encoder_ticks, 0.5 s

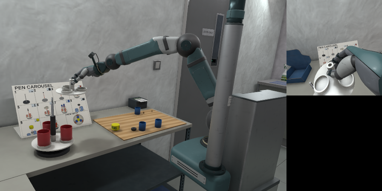R joints -35 23 89 8 65, 621 442 336, 15 77 -62, 98 -19 0, 16, tips 16 28 125, 22 59 126, 4 59 125. Torso joints 622. Camera -502 788 564, 80 -55 -24, -55 -83 7
1647,2311,3060,2135,2786,16,16,28,125,22,59,126,4,59,125,622

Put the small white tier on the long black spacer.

1570,2400,2919,2185,2789,1,18,49,118,21,45,120,5,54,123,622
